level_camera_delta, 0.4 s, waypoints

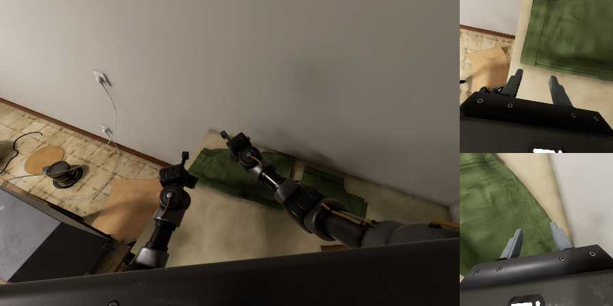R 42 738 520, 4 88 47, 50 -43 76, 55. L -178 743 382, 3 91 42, 91 15 -38, 54. Base. Head -5 55. Camera 1629, 0 82 57, 100 0 0

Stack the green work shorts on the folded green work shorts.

R509506504499520507500 L528505497497500499500 B500500500
